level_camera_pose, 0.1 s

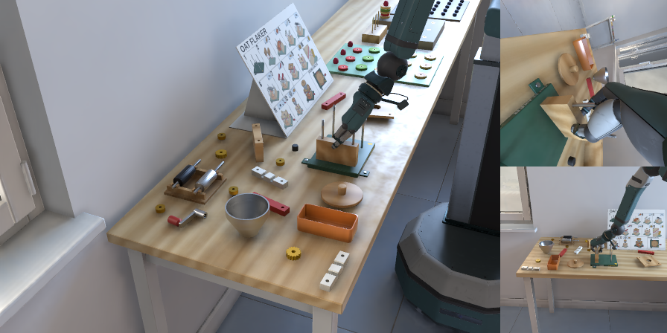R 194 775 1293, -45 86 25, -50 -1 -87, 9, tips 16 29 124, 16 61 126, 6 45 63. Base. Camera 849, -3 54 84, 100 5 0
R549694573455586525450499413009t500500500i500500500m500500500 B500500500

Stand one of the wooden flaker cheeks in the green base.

R549694573455586525450499413012t500497500i500503500
